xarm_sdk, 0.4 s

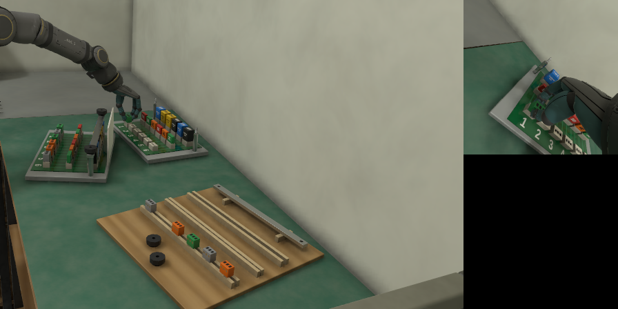R 633 257 47, 1 -1 -100, 100 5 1, 8, tips 11 28 104, 17 49 105, 9 50 105. Base. Camera 196 -1181 590, 45 80 -39, 89 -45 11
arm.set_servo_cartesian([633.1, 257.1, 47.2, 179.3, 0.5, 92.6])
arm.set_gripper_position(89)
arm.move_thumb(11.3, 28.2, 103.8)
arm.move_index(17.4, 48.8, 105.1)
arm.move_middle(8.7, 49.8, 104.8)
base.move(0.0, 0.0, 0.0)

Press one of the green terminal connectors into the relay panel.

arm.set_servo_cartesian([631.9, 256.5, 50.0, 179.9, 0.9, 92.8])
arm.set_gripper_position(0)
arm.move_thumb(13.8, 44.7, 97.8)
arm.move_index(17.2, 39.5, 102.1)
arm.move_middle(6.3, 41.9, 102.0)
